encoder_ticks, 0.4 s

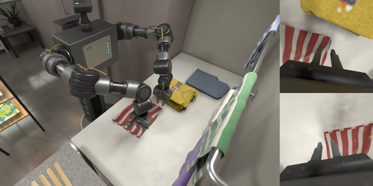R joints 106 11 -121 78 -66 21 62, 603 -148 903, 0 0 -100, -100 -9 0, 28. L joints 106 5 -118 78 -66 20 79, 588 86 903, 1 0 -100, 100 9 1, 28. Torso joints 688. Base. Camera 852 -518 1649, -41 56 -72, 78 62 4
3256,2175,668,2937,1303,2288,2751,28,3248,2104,701,2936,1294,2277,2942,28,688,0,0,2048

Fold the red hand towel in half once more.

3270,2180,681,3009,1307,2258,2743,31,3259,2100,688,2931,1304,2294,2862,31,688,0,0,2048
